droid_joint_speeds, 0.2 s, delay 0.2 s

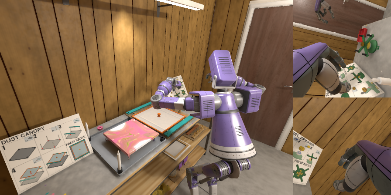R joints 106 70 -68 122 27 -60 60, 594 -279 1197, 66 -11 -74, 75 5 66, 38, tips 15 20 124, 24 73 125, 6 73 125, -10 40 66. L joints 95 50 -57 105 81 -48 -44, 594 98 1124, 66 -12 -74, -8 97 -23, 37, tips 15 -21 124, 24 -73 125, 6 -73 125, -10 -40 66. Torso joints 447. Base. Camera -705 768 1644, 88 -24 -40, -26 -97 1

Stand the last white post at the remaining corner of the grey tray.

[0.07, -0.37, -0.01, -0.02, 0.34, -0.21, -0.28, 0.61, 0.000, 0.000, 0.000, 0.000, 0.000, 0.000, 0.000, 0.000, 0.000, 0.000, 0.000, 0.000, 0.10, -0.12, -0.03, -0.23, -0.15, -0.20, 0.51, 0.61, 0.000, 0.000, 0.000, 0.000, 0.000, 0.000, 0.000, 0.000, 0.000, 0.000, 0.000, 0.000, 0.000, 0.000, 0.000, 0.00]
